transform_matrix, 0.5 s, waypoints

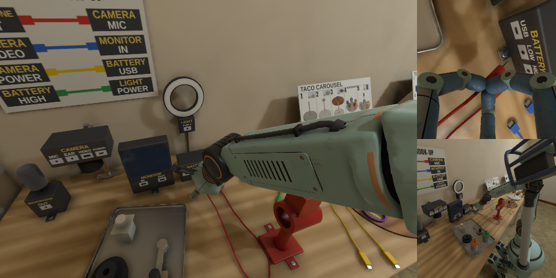R 466 82 55, 51 6 -86, 53 -81 26, 2, tips 0 -9 132, 7 4 128, -8 7 132. Base. Camera 106 182 487, 78 -26 -56, -32 -95 0
matrix: 0.676 0.531 0.512 0.466 0.586 -0.808 0.065 0.082 0.448 0.256 -0.857 0.055; gripper: 0.002; thumb: 0.000 -0.009 0.132; index: 0.007 0.004 0.128; middle: -0.008 0.007 0.132
base: 0.000 0.000 0.000

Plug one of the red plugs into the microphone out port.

matrix: 0.703 0.540 0.463 0.467 0.572 -0.816 0.082 0.174 0.422 0.207 -0.882 0.090; gripper: 0.000; thumb: 0.000 -0.003 0.128; index: 0.005 0.003 0.128; middle: -0.001 0.001 0.127
